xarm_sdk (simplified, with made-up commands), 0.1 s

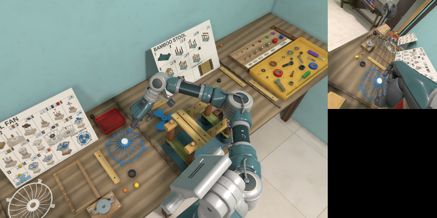R 562 -139 195, 0 2 -100, 0 100 2, 22, tips 17 21 106, 17 73 107, 6 43 74, -10 40 66, -21 39 59. Base. Camera -19 198 1181, 48 -37 -80, -61 -79 0
arm.set_servo_cartesian([561.9, -138.6, 195.3, 179.1, -0.1, -179.7])
arm.set_gripper_position(195)
arm.move_thumb(16.6, 21.0, 106.1)
arm.move_index(16.7, 72.7, 107.2)
arm.move_middle(6.0, 43.3, 73.7)
arm.move_ring(-9.6, 39.8, 65.7)
arm.move_little(-21.4, 38.8, 59.5)
base.move(0.0, 0.0, 0.0)

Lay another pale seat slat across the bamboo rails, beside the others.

arm.set_servo_cartesian([561.4, -137.8, 195.7, 179.1, -0.1, -179.7])
arm.move_thumb(16.3, 21.6, 106.1)
arm.move_index(15.9, 73.0, 107.6)
arm.move_middle(6.0, 43.3, 73.0)
arm.move_ring(-9.6, 39.9, 64.9)
arm.move_little(-21.2, 38.8, 59.6)
base.move(-6.2, 60.3, 0.1)
